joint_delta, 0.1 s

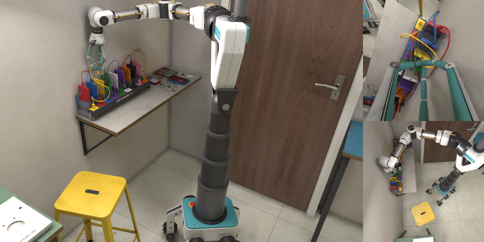R joints 84 62 -88 89 84 -82 66, 616 -465 1067, 9 -1 -100, 77 -63 7, 1, tips 0 -6 200, 5 3 200, -6 5 199. Torso joints 514. Base. Camera 324 1204 1737, -10 -85 -52, -100 9 4

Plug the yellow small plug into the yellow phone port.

R495494500486507502492506t500513495i484490493m514491493 B500500500
